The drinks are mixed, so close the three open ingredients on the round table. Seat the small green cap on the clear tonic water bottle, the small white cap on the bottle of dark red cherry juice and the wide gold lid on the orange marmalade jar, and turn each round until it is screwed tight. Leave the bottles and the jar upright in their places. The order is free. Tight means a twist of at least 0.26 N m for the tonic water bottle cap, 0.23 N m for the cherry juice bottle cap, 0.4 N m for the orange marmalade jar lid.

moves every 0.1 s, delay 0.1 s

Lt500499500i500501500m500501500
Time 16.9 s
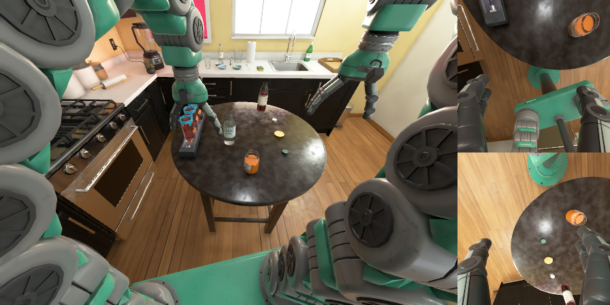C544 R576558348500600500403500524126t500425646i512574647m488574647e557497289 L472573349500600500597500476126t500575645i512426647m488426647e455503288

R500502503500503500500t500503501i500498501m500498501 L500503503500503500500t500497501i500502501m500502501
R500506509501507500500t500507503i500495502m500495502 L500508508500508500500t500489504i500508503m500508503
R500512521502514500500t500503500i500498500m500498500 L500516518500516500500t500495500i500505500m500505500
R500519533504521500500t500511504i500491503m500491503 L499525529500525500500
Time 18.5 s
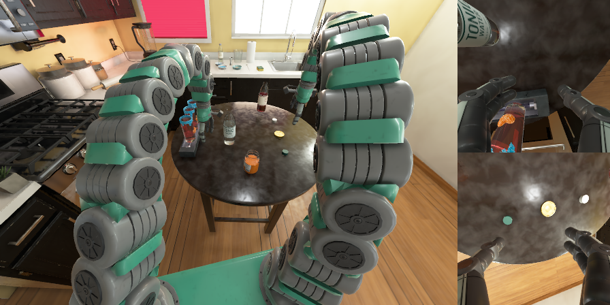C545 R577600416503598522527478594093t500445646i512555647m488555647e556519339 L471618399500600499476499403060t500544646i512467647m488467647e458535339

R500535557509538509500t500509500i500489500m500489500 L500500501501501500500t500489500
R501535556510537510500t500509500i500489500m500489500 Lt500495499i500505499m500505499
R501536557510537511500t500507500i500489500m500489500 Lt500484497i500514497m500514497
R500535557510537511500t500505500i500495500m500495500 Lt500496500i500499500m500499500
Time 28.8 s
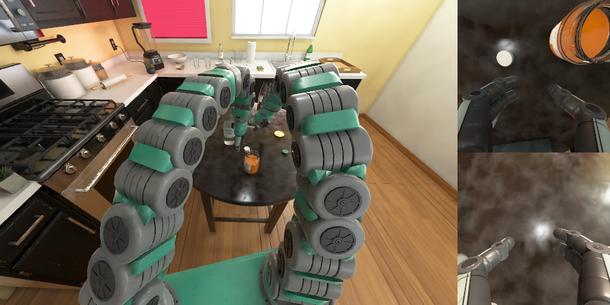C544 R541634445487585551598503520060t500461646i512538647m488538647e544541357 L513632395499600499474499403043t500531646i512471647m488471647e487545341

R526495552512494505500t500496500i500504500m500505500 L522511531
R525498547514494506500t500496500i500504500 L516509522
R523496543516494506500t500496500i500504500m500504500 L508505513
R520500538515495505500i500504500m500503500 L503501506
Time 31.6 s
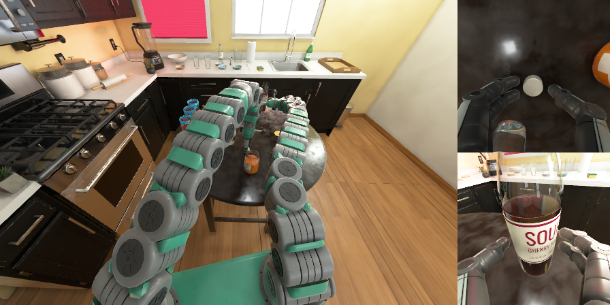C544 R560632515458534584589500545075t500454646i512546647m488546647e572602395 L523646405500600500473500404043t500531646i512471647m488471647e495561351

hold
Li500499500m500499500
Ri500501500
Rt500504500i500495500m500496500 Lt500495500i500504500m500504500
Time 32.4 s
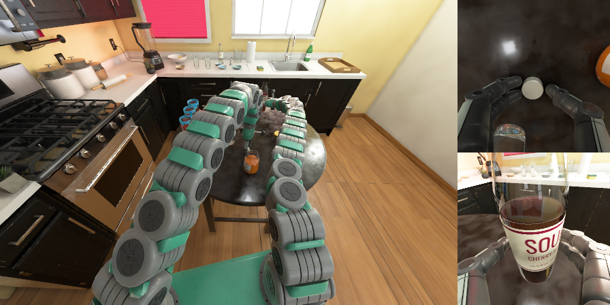C544 R560633516458533584590500544069t500456646i512541647m488543647e572605397 L523647405500600500473500404035t500527646i512475646m488475646e495561351

Rt500504500i500495500m500495500 Lt500494500i500504500m500504500
Rt500505500i500495500m500495500 Li500504500m500504500
Rt500505500i500499500m500500499 Lt500494499i500504500m500504500
Rt500505500i500501500m500501500 Lt500497499i500505500m500504500
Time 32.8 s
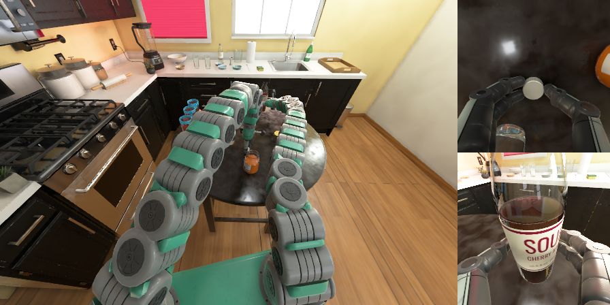C544 R560633516458533585590500544060t500461646i512537647m488539647e572605397 L523647405500600499473499404027t500524646i512479646m488479646e496561351

Rt500510498i500492499m500491499 Lt500495499i500502500m500502500
Rt500523494i500479496m500479497 Lt500482493i500512496m500512496
Rt500534487i500469492m500469492 Lt500470486i500521491m500521491
Rt500535487m500470492 Lt500466481i500527487m500527487
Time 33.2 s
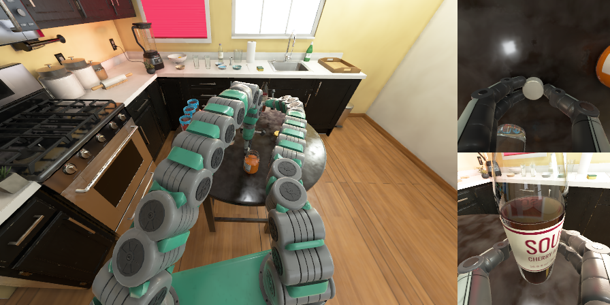C544 R560633516458533585590500544054t500465645i512535647m488537647e572605397 L523647405500600500473500404023t500521645i512481647m488481646e496561351

Rt500536486i500470491m500469491
Rm500471492 Li500528487
Lt500468483
hold
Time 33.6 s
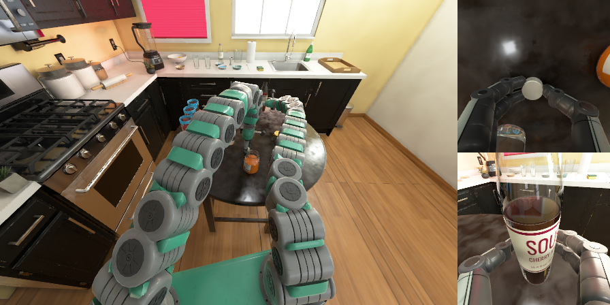C544 R559633516458533585590500544046t500469644i512531646m488533646e572605397 L523647405500600500473500404021t500519644i512481646m488481646e495561351

hold
hold
R501499500
hold
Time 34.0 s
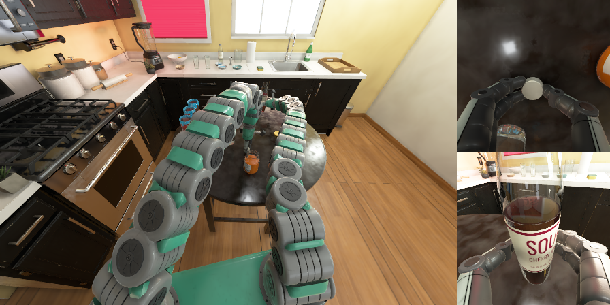C544 R559633516458533585590500544045t500469644i512531646m488533646e572605397 L523647405500600500473500404021t500519644i512481646m488481646e495561351

hold
hold
R500496500 L500497500
R500494500 L500491499500499501500
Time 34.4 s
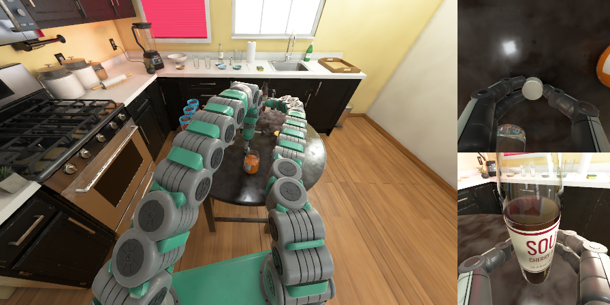C544 R560633516458533584590500544045t500469644i512531646m488532646e572605397 L523647405500600500473500404021t500519644i512481646m488481646e495561351

R500490497 L501481497500497500500
R500489494500499500500 L502471493500494500500
R500487486500497500500 L504460486499488500500
R502488478500496500500 L507453480499483501500
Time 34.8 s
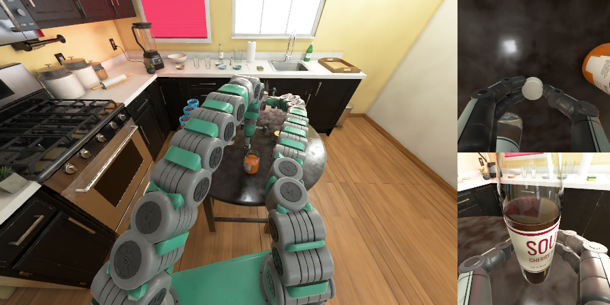C545 R560629515457533584589500545045t500469644i512531646m488533646e572602396 L523638403500600500479500402021t500519644i512481646m488481646e495557349

R500490467500495500500 L509447476500479500500
R500494459500494499500 L510445473500476500500
R499497454499492499500 L510444472500475500500
R499499452499491500500 L511444471499474500500
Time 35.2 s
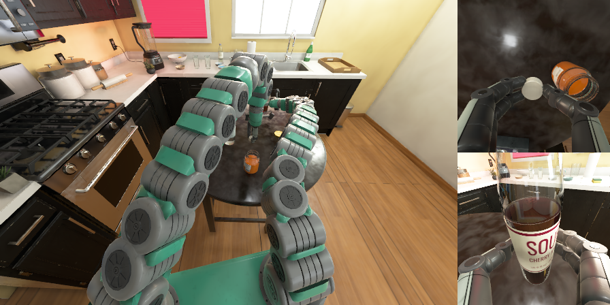C544 R560627501452533582586499551045t500469644i512531646m488532646e574591387 L527617393500600500510500400021t500519644i512481646m488481646e495545340

R500498451499492500500 L511445470499474500500
R500498451499492500500 L511450468499473501500
R500498451499491500500 L513459464499469501500
R502499450499491500500 L514470459499464500500
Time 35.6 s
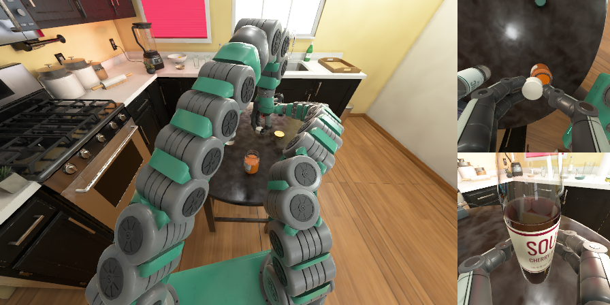C545 R560626481444533576581500559045t500469644i512531646m488533646e584581372 L531596380500600500546500411021t500519644i512481646m488481646e497534330

R501497450499490499500 L517483453499459500500
R501499450499490500500 L518490449500456500500
R501498451500491500500 L518497446499454501500
R501499450500491500500 L517498446499454500500t500469484m500527488
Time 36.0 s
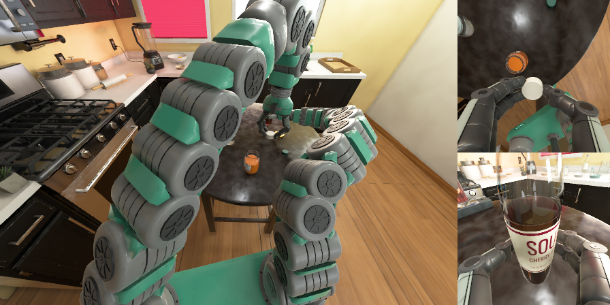C545 R560627460436533569573500568045t500469644i512531646m488533646e596575357 L538590361500600500588500452021t500519644i512481646m488481646e498524315

R502499450499491500500 L517500452499457500500
R502499451499491500500e526487472 L514499458499463500500
R501499450499491500500e523486473 L510499471499473500500
R502500450499491500500e522490472 L507500481499483500500
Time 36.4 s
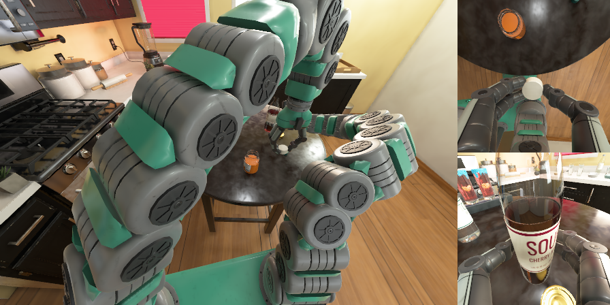C544 R560626440429533563566499575045t500469644i512531646m488533646e607572343 L544589342500600500600500507021t500519644i512481646m488481646e498518299

R502499450499490500500 L504500491500492500500
R502499450499490500500
R502500451500491500500 L500499500
R502499451500491500500
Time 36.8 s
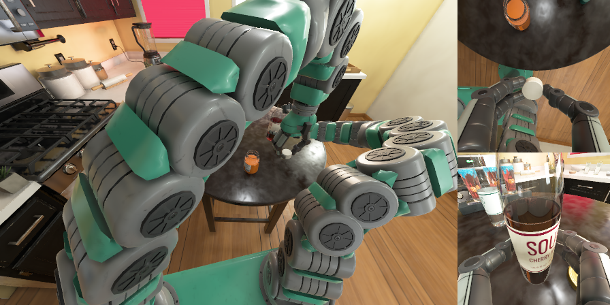C544 R560626419423533554557499582045t500469644i512531646m488533646e615569330 L545590338500600500598500517021t500519644i512481646m488481646e499517296

R501500451499491500500
R501500451499491500500
R498500451499491500500
R495499451499491500500
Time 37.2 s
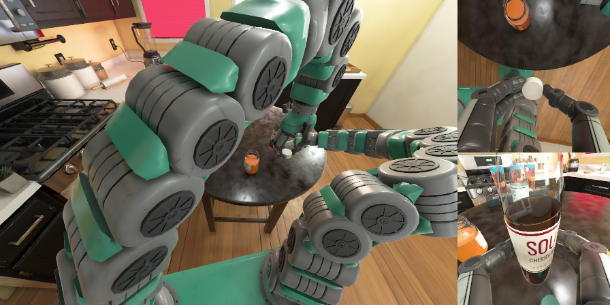C544 R560626399417533546548499588045t500469644i512531646m488533646e621567317 L545589338500600500598500517021t500519644i512481646m488481646e499517296

R492499453499492500500
R488499453499491500500
R485500454499491500500
R484500454499491500500e499493480
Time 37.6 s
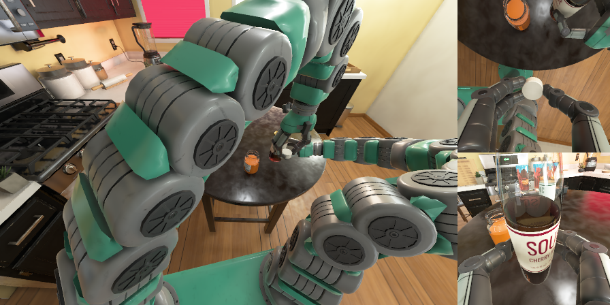C544 R555626380413533537539499592045t500469644i512531646m488533646e623566305 L545589338500600500599500517021t500519644i512481646m488481646e499517296

R482500454500491500500e498493480
R483500455500492500500e497494480
R484501459499493501500t500532488e497496483
R487503465499494500500 Lt500469485i500529486
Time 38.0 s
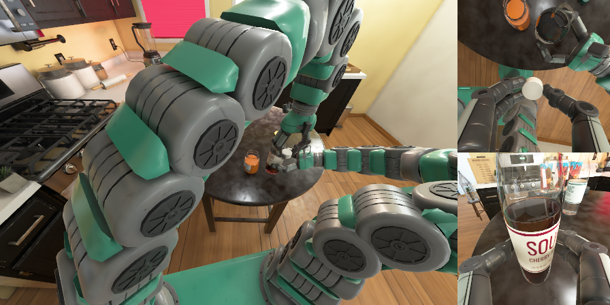C544 R547626362410533528529499596045t500469644i512531646m488532646e623564296 L545589338500600500599500517021t500519644i512481646m488481646e499517296

R491507474499494500500
R494509482
R498510491
R499509496
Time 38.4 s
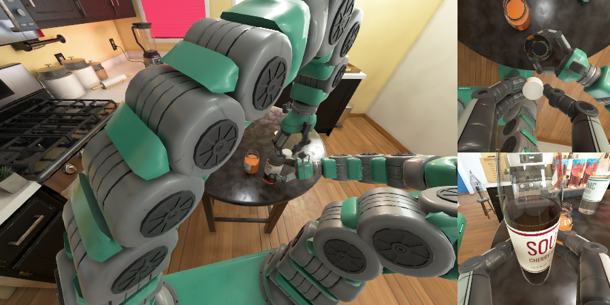C545 R544629352408533523524500597045t500469644i512531646m488533646e623564291 L545589338500600500599500517021t500520645i512481646m488482646e499517296

R500507499500499500500
R500505500
hold
hold
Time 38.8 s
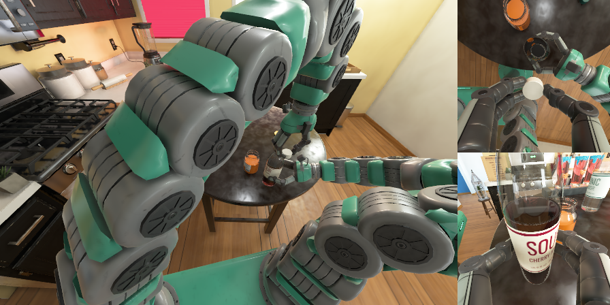C544 R544632352408533522523500597045t500469644i512531646m488533646e624567292 L545589338500600500599500517021t500520645i512481646m488482646e499517296

hold
hold
hold
R500500500
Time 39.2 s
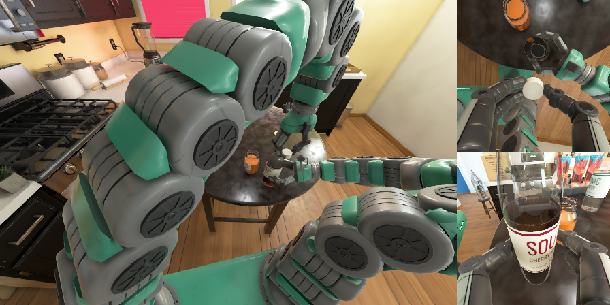C544 R544632352408533522523500597045t500469644i512531646m488533646e624567292 L545589338500600500599500517021t500520645i512481646m488482646e499517296

hold
hold
hold
L500501505
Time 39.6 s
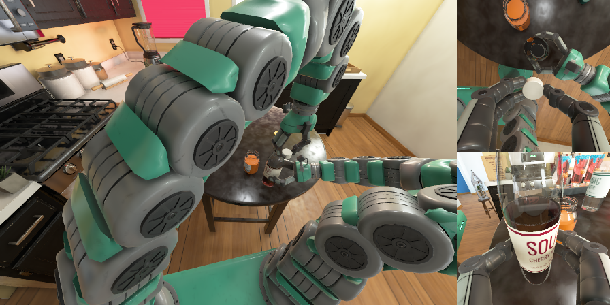C544 R544633352408533522523500597045t500469644i512531646m488533646e624567292 L545589338500600500599500517021t500520645i512481646m488482646e499517296

L499502510
L498503519
L498504525
L498507526
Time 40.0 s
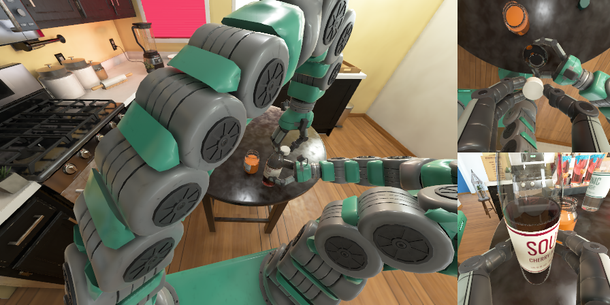C544 R544633352408533522523500597045t500469644i512531646m488533646e624567292 L545590344500600500599500517021t500520645i512481646m488482646e500518299

L498509521
L499507513
L499505506
L499503502
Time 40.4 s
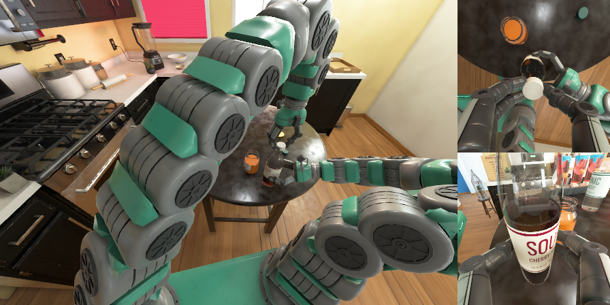C545 R544633352408533522523500597045t500469644i512531646m488533646e624567292 L544593351500600500599500517021t500520645i512481646m488482646e501522306

hold
hold
hold
L500501500
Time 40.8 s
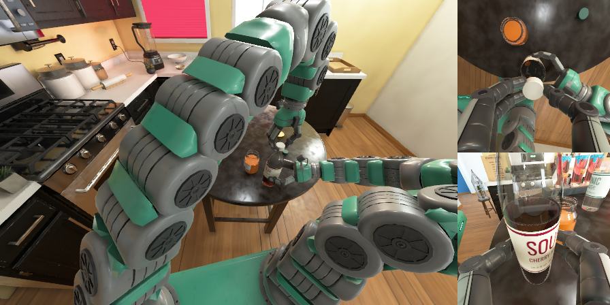C544 R544633352408533522523500597045t500469644i512531646m488533646e624567292 L544593352500600500599500517021t500520645i512481646m488482646e501522306

L500503500
L501505500
L501505500
L500506500
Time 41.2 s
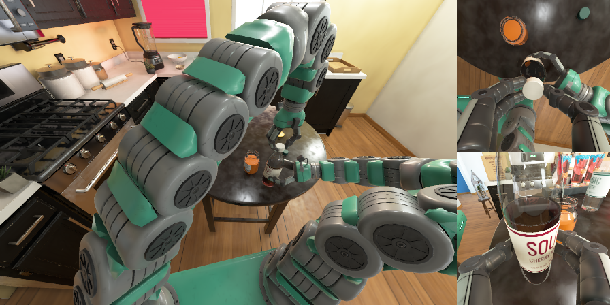C544 R544633352408533522523500597045t500469644i512531646m488533646e624567292 L544595352500600500599500517021t500520645i512481646m488482646e501522306

R500499500 L500500500
hold
hold
hold
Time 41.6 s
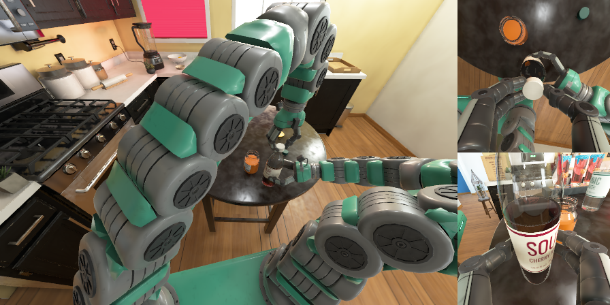C544 R543633352408533522523500597045t500469644i512531646m488533646e624567292 L544595352500600500599500517021t500520645i512481646m488482646e501522306

hold
hold
L500502501
L500503501500503500500
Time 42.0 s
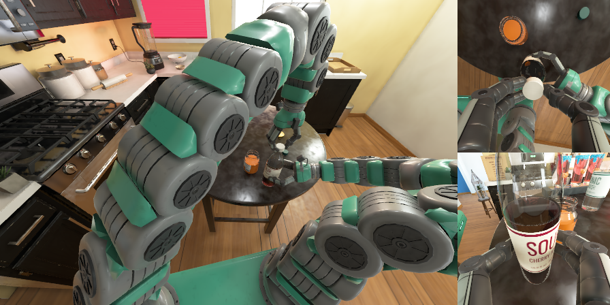C544 R543633352408533522523500597045t500469644i512531646m488533646e624567292 L544595352500600500599500517021t500520645i512481646m488482646e501522306

L500502500500522500500
L500502500500542500500
L500500500500554500500
L501500500500549500500
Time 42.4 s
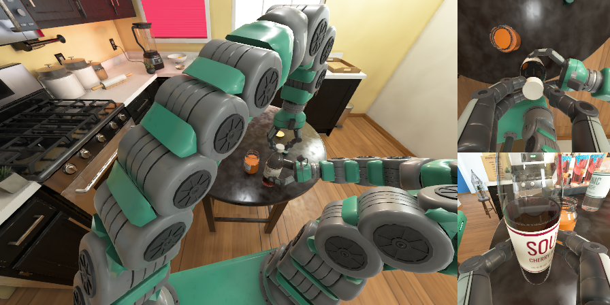C544 R544633352408533522523500597045t500469644i512531646m488533646e624567292 L544595352500600499598500478021t500520645i512481646m488482646e501523307

L501500500500512500500
L500500500501471500500
L500500500501448500500
Rt500531489i500473491m500472491 L500499500500447500500
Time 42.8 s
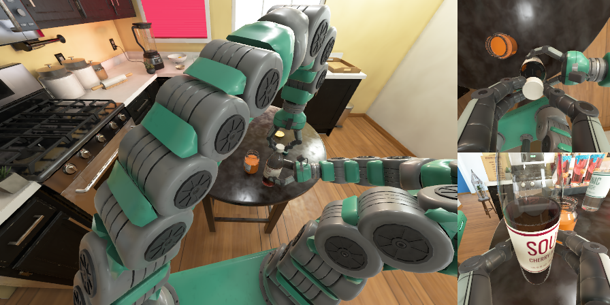C545 R544633352408533522523500597045t500469644i512531646m488533646e624567292 L544595352500600500597500477021t500520645i512481646m488482646e501523306

L500500500500466500500
L500500500500487500500
hold
hold
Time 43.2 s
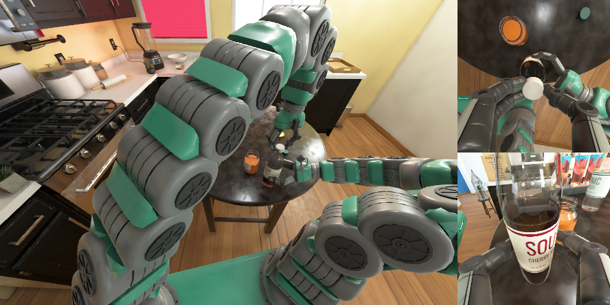C544 R544633352408533522523500597045t500469644i512530645m488532646e624567292 L544595352500600500598500518021t500520645i512481646m488482646e501523306

hold
L500501500
L500503500
L500504500
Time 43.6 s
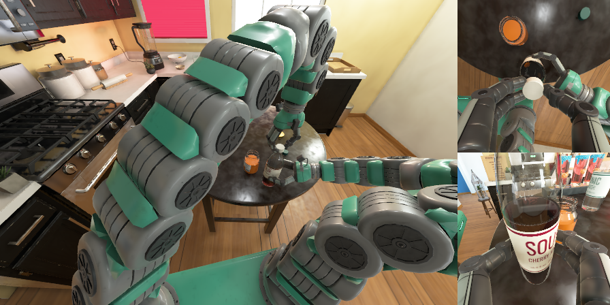C544 R544633352408533522523500597045t500469644i512530645m488532646e624567292 L544596352500600500598500518021t500520645i512481646m488482646e501523306

L500505500
L499505500
L499504500
R500499500 L500500500
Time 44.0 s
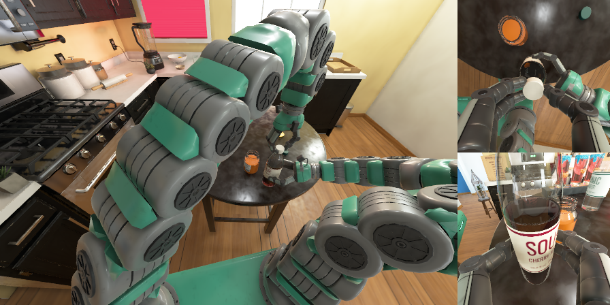C544 R544633352408533522523500597045t500469644i512530645m488532646e624567293 L544597352500600500598500518021t500520645i512482645m488482646e501523306

hold
hold
hold
hold
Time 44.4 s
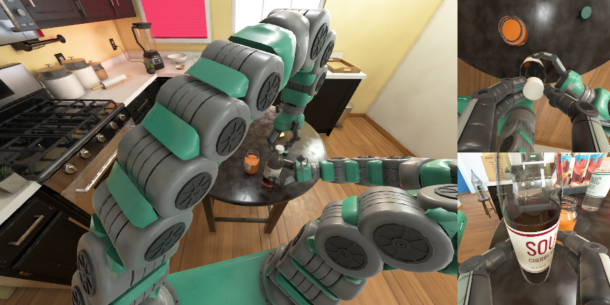C544 R544633352408533522523500597045t500469644i512530645m488532646e624567293 L544597352500600500598500517021t500521645i512482645m488482646e501523306

hold
L500501500500502500500
L500501500500514500500
L500502500500527499500
